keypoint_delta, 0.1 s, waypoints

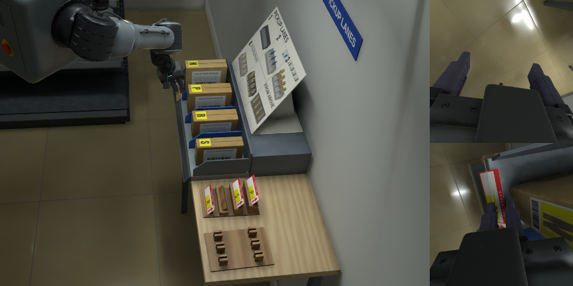R -57 1350 1659, 34 91 26, 92 -38 13, 16. L -381 1243 1850, 0 100 0, 78 0 -62, 94. Base. Camera 1397, 5 71 70, 100 -7 0

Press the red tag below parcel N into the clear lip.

R497497500503498501495502499 L500500500 B500500500
